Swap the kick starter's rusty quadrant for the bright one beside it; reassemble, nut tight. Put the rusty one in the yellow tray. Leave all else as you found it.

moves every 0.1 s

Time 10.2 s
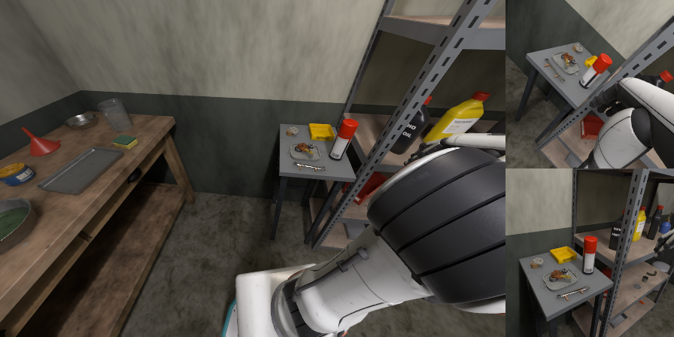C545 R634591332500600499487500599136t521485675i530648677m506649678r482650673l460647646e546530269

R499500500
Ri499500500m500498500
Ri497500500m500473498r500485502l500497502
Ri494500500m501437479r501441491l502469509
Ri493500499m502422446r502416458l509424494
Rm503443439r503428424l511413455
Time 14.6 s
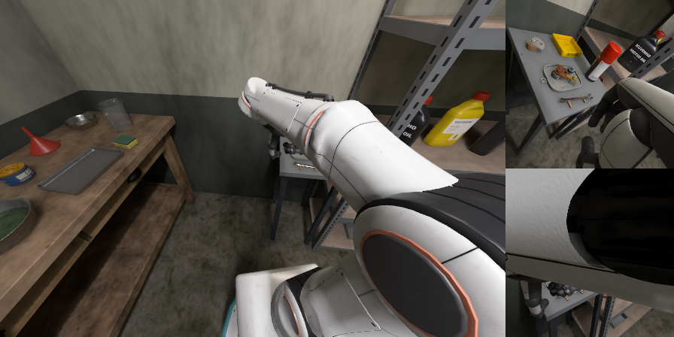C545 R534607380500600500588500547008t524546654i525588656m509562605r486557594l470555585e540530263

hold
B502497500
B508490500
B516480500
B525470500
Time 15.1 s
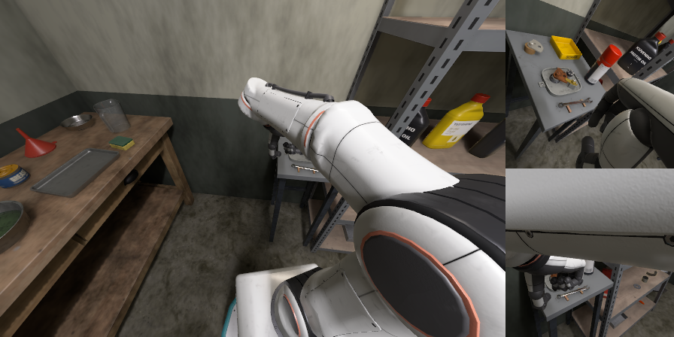C544 R534607380500600500588500547008t524546654i525588656m509562605r486557594l470555585e541530263

B531462500
B535456500
B538452500
B539451500
B539451500
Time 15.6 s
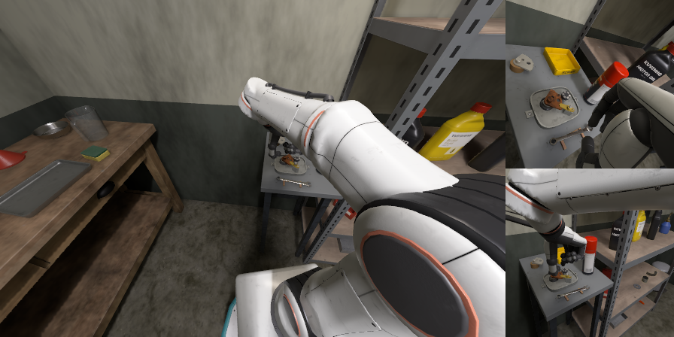C545 R534608380500600500588500547008t524546654i525588656m509562605r486557594l470555585e538530260

B536455499
B532461499
B526468500
B519476500
B511486500
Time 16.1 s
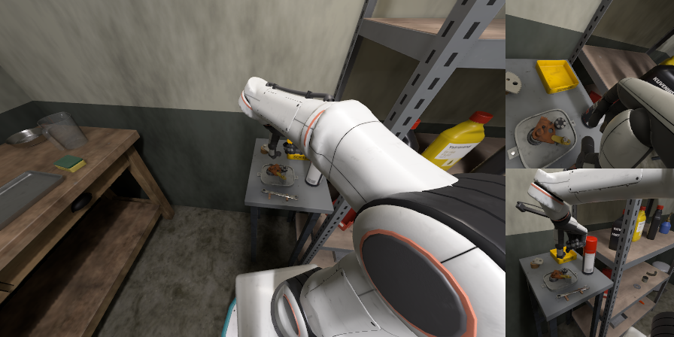C545 R534608379500600499588501547008t524546654i525588656m509562605r486557594l470555585e539530261

hold
hold
hold
hold
hold
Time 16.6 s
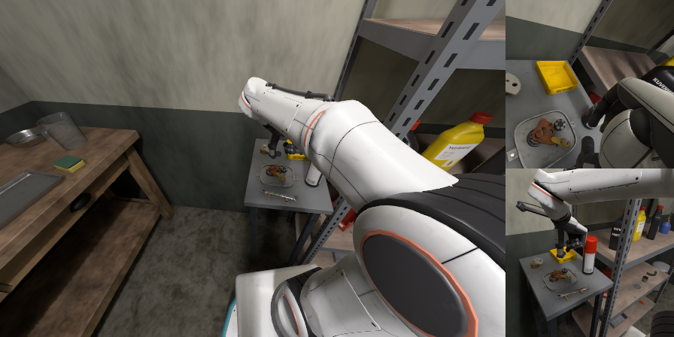C545 R534607380500600500588500547008t524546654i525588656m509562605r486557594l470555585e540530263

hold
hold
R502506500500505500500t500501500i500499500
R503512500500510500500i499500500
R503517501500513500500t500503499i500498499m500500499r500500499l500500499
R503520501500515500500t500501500i500498500m500500501r500500499l501500500
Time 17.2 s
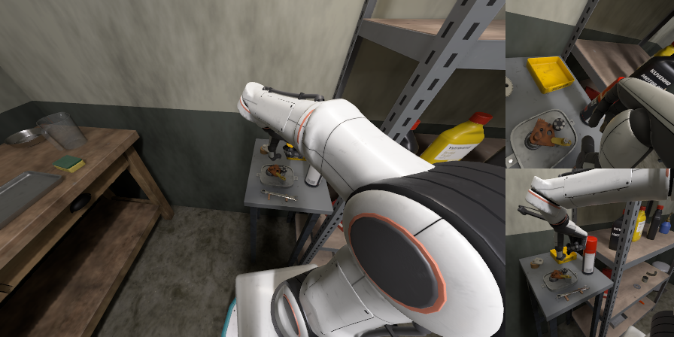C545 R535612380500600500593500536007t524547654i525588656m509562605r486557594l470555585e539530267

R503521502500516500500t500502499i500497499m500500499l501500499
R504521502500516500500t500501501i500499501m500500501r500500501l501500500
R505521501499516500500t500502499i500498499m500500499r500500499
R504521501499516500500t501505498i501495498m500500496r500500496l500501497
R503520501500515500500t500500499i500498500m500500501r499500500l500501500
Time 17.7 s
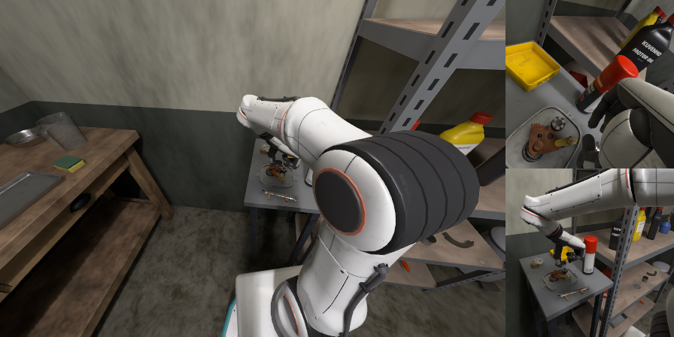C545 R537624381500600500600500506002t525550653i525585656m509561604r486557592l470555584e535531279

R503519501500515500500t500503499i500496499m500500499r500500499l500500499
R503515500500512500500t500499501i500500501m500500503r500500502l500500502
R503510500500508500500t500499502i500501501r500500501
R502504499
Rr500500501l501500501
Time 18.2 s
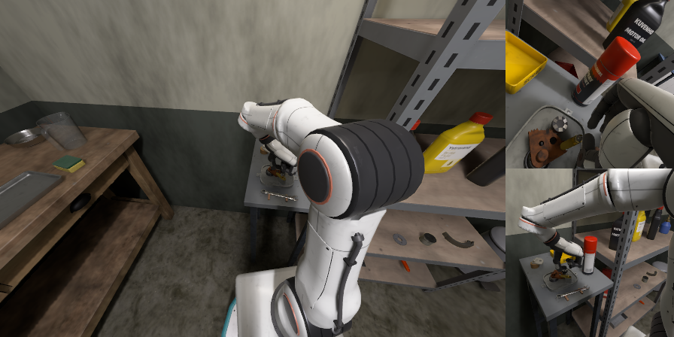C545 R538631381500600500599500487002t525550654i526584657m509561605r486557593l469556584e533533287

R501499499500500500500
hold
R500501500
R500506502500499500500
R501512504
R502515503
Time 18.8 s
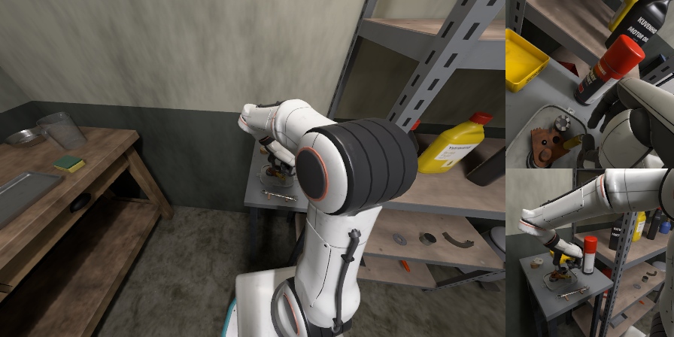C545 R538634382500600500599500487002t525550655i526584657m509561605r486557594l470556585e532533289

R501515501
R500512499
R500508499t500503500i500497500
R501503499500499500500t500505500i501495500
Rt500505500i501494500
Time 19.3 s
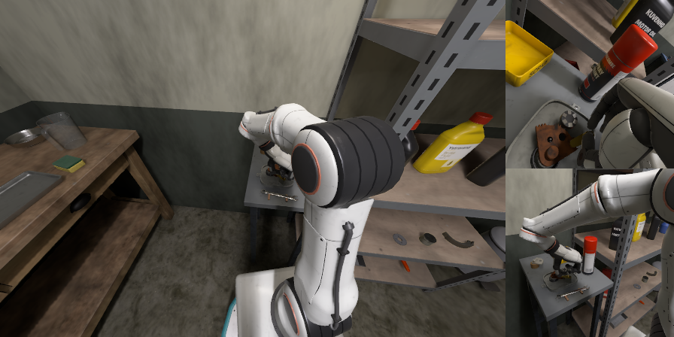C545 R538640383500600500599500488000t525551655i526582657m509561605r486557594l470556585e532534291

R501499499501498501500t500500499i501494500
R501499499501497501500t500499499i500494499
R501499499500496500500t500502498i500497498
R500500499500495500500t501507497i501495496m500501497r500500497l500500497
R500500499500491500500t501511496i502493495m500499495r500500496l501500496
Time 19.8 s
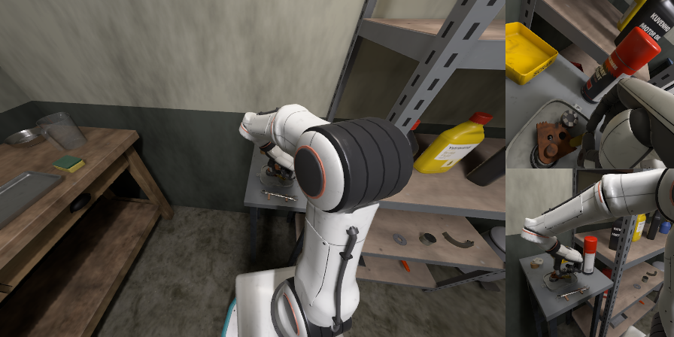C545 R538640383500600500600500494000t525551655i526579657m509562605r486557593l470556584e532533289

R500499499500486500500i502491495m500500495r500500496
R501499500500478500500m500500495r500500496l501501496
R501499500501470500500m500500495r500500496
R501499500501467499500m500500496r500500496l501501497
R501499500501468499500t501508497i500493496l500500498
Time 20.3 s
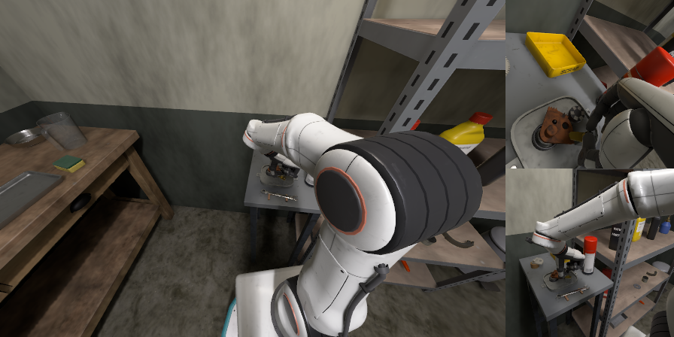C545 R538640383500600499592500539000t524552655i527579657m509561596r486557587l470557578e536530277

R501499500501477500500t500503499i500498499m500500501r500500501l500500501
R501499499501490500500t500499500i500501500m500500503r500500502
R501499499501503500500
R501499499500514500500t500497500i500503500r500500501
R501500500500527500500t500496500i500505500m500500501r500500501l500499501
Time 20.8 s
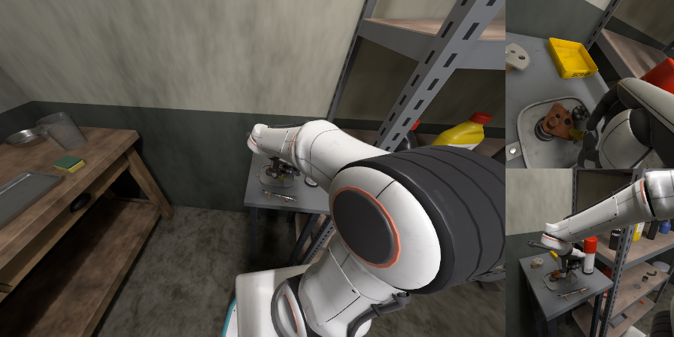C545 R538639383500600500587500549000t524550655i526580657m509561598r486557588l470557579e537530273

R501500500500537500500t500499500i499504500m500500503r500500503l500500502
R500501499499542501500m500500505l500500502
R500501499499543501500m500500505r500500503l500500502
R501501499499543500500i500500499r500500503l500500502
R501501499499540500500m499501502l500500502
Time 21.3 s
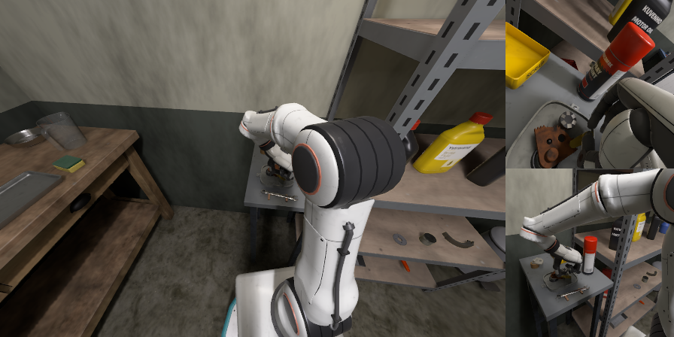C545 R538639382500600501597500476002t524549655i526584657m509561604r486557592l469556582e531535293

R500501499499526501500l501500502
hold
R500499499499501500500m500500501l501499501
hold
hold
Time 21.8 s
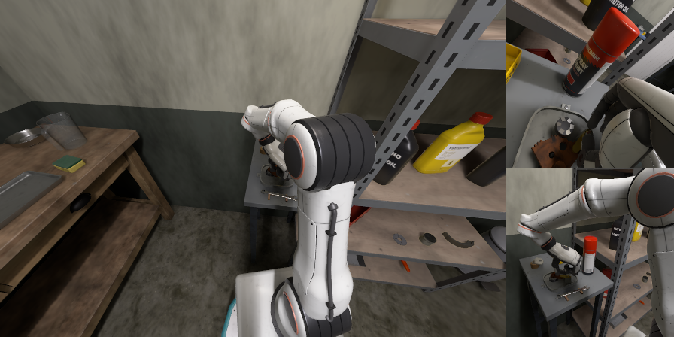C545 R538639382500600500589500455002t524549655i526585657m509562605r486557593l470556584e530537300

R501500499500499500500t500503500i500497500
R501499499500498500500t500505499i500495500
R501499499500497500500t500505500
R501499499500497500500t500499500i500495500
R501499499500496500500i500495500
